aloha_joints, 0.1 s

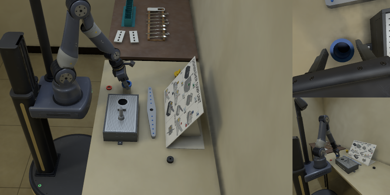R joints -24 24 125 -26 13 41, 377 118 72, 33 4 -94, 13 -99 0, 72. Torso joints 524. Base. Camera 482 -1328 1332, 0 73 -69, 100 1 2
[-0.419, 0.415, 2.189, -0.446, 0.228, 0.713, 0.65, 0.524, 0.000, 0.000, 0.000]

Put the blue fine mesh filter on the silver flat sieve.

[-0.422, 0.416, 2.188, -0.453, 0.230, 0.728, 0.33, 0.524, 0.000, 0.000, 0.000]
